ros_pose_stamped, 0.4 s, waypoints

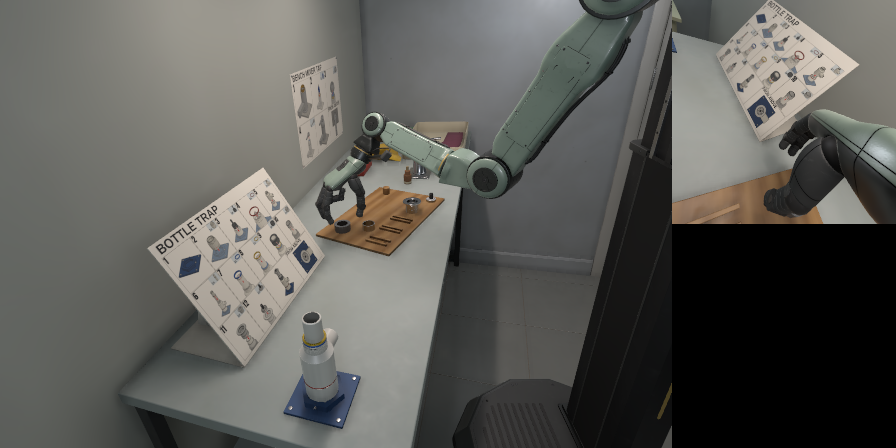R 589 -256 97, -2 6 -100, 96 29 0, 68, tips 19 13 149, 30 100 150, 8 100 150, -14 48 80. Base. Camera 487 779 617, 11 -88 -47, -99 -7 -10
pose: {position: {x: 0.5887, y: -0.2555, z: 0.0967}, orientation: {x: -0.594, y: -0.804, z: -0.018, w: 0.027}}
gripper: {position: 0.0681}
thumb: {thumb_x: 0.0194, thumb_y: 0.0127, thumb_z: 0.1486}
index: {index_x: 0.0304, index_y: 0.0998, index_z: 0.1500}
middle: {middle_x: 0.0077, middle_y: 0.0999, middle_z: 0.1499}
ring: {ring_x: -0.0135, ring_y: 0.0483, ring_z: 0.0801}
base: {forward: 0.0000, left: 0.0000, turn_left: 0.000}

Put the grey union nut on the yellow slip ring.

pose: {position: {x: 0.6049, y: -0.3253, z: 0.0593}, orientation: {x: -0.585, y: -0.811, z: 0.001, w: 0.003}}
gripper: {position: 0.0685}
thumb: {thumb_x: 0.0194, thumb_y: 0.0128, thumb_z: 0.1486}
index: {index_x: 0.0304, index_y: 0.1001, index_z: 0.1499}
middle: {middle_x: 0.0077, middle_y: 0.0991, middle_z: 0.1494}
ring: {ring_x: -0.0132, ring_y: 0.0483, ring_z: 0.0798}
